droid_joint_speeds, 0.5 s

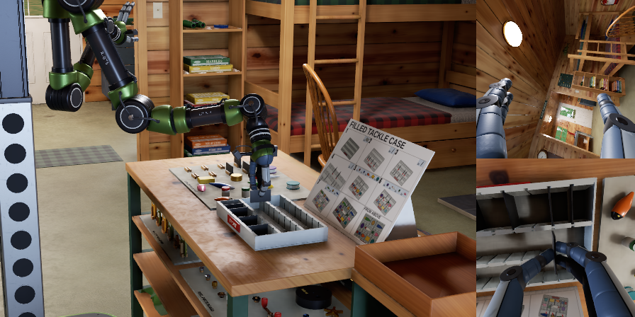R joints 26 17 83 -33 -83 -117, 523 -499 84, 0 5 -100, 0 100 5, 0, tips 0 -9 144, 12 6 145, -12 5 146. L joints 48 -6 143 0 -70 0, 411 587 478, 64 71 29, 19 22 -96, 126, tips 0 75 145, 12 -74 147, -12 -74 147. Torso joints 732. Base. Camera -250 -2331 718, 35 90 -26, 93 -36 1

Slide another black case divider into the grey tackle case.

[0.07, 0.01, -0.04, 0.18, 0.05, -0.13, 1.00, 0.000, -0.003, 0.002, 0.000, 0.000, 0.000, 0.000, 0.000, 0.000, 0.00, 0.00, 0.00, 0.00, 0.00, 0.00, 0.00, 0.000, 0.000, 0.000, 0.000, 0.000, 0.000, 0.000, 0.000, 0.000, 0.000, 0.000, 0.000, 0.000]
